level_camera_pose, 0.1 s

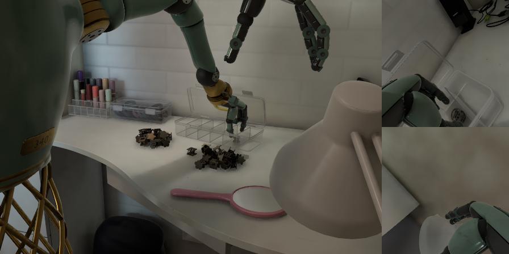R 96 61 452, 0 100 0, 94 0 -33, 81, tips 13 -10 103, 18 89 104, 3 90 105. L 128 334 994, 6 100 7, -68 9 -73, 20, tips 13 -17 105, 13 -63 105, 5 -37 62. Camera 1121, 0 31 95, 100 -1 0
R524515363500600500594500467081t500500500i500500500m500500500 L532583498506600507432509427020t500500500i500500500m500500500

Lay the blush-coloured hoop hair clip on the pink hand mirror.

L532586499506600507432509427020m499500500
